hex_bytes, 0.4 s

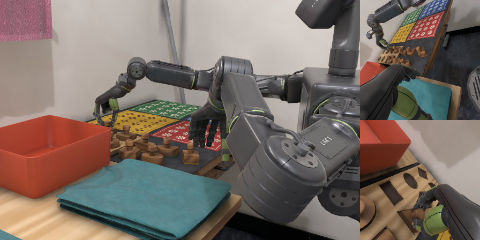R -246 381 1292, -1 100 0, -99 -1 17, 17, tips 15 30 124, 24 61 125, 6 63 125, -10 43 56, -22 42 51. L 90 309 842, 0 100 0, 29 0 -96, 96, tips 15 12 123, 21 -106 124, 4 -106 125, -13 -107 122, -28 -104 102. Base. Camera 1201, 1 27 96, 100 -2 0

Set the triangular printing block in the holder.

7FF7F4840800800800FCA80980F7F98008008008008008008008008008008008008048017FE800800800000800800800800800800800800800800800800800800800800800800
